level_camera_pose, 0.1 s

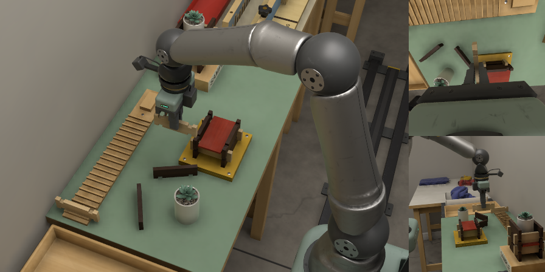R -42 998 904, 0 100 0, 37 0 93, 8. Camera 1135, 2 76 65, 100 -2 0
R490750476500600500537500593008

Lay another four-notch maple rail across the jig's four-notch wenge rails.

R502750482500600500537500593000
